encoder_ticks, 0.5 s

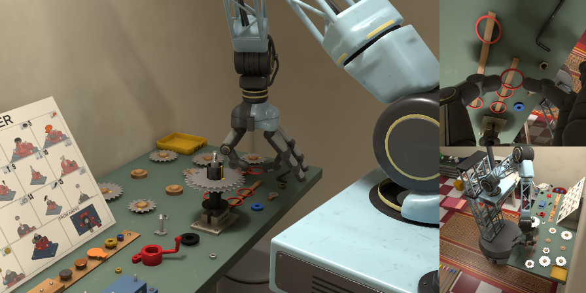R joints -3 43 -38 116 42 37 90, 566 -276 47, -3 -1 -100, -90 -44 3, 32, tips 0 -30 158, 30 112 167, 0 26 160, -30 112 167. Torso joints 511. Camera -206 791 618, 60 -72 -36, -77 -64 0
2017,2539,1610,3369,2528,2466,3072,32,0,-30,158,30,112,167,0,26,160,-30,112,167,511

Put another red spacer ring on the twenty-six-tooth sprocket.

1943,2466,1581,3418,2472,2473,3076,17,0,-27,157,30,112,167,0,22,158,-30,112,167,511
